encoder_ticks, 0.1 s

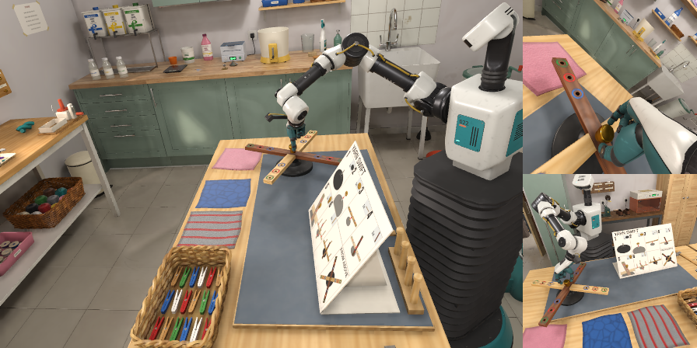R joints -30 134 81 -77 80 -56, 413 -524 119, -1 1 -100, -49 -87 0, 22, tips 14 21 124, 15 73 126, 6 43 74, -10 39 65, -21 39 60. Torso joints 277. Base. Camera 1118 564 770, -38 -77 -51, -86 50 -10
1710,3568,2972,1174,2956,1405,22,14,21,124,15,73,126,6,43,74,-10,39,65,-21,39,60,277,0,0,2048

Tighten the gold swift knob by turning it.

1831,3482,3101,982,2877,1238,16,15,25,125,15,67,126,6,43,74,-10,40,66,-21,39,60,277,0,0,2048
